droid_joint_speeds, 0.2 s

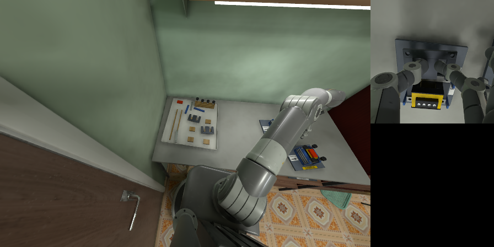R joints 25 70 -35 50 13 81 89, 639 -463 74, 0 0 -100, -96 -27 0, 8, tips 0 -18 176, 30 95 176, 0 13 178, -30 97 176. Torso joints 830. Base. Camera 7 173 835, 52 13 -85, 24 -97 0

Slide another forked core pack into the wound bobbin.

[-0.03, -0.01, -0.02, 0.04, 0.02, -0.01, 0.09, 1.00, 0.000, 0.000, 0.000, 0.000, 0.000, 0.000, 0.000, 0.000, 0.000, 0.000, 0.000, 0.000, 0.000, 0.000, 0.000, 0.00]
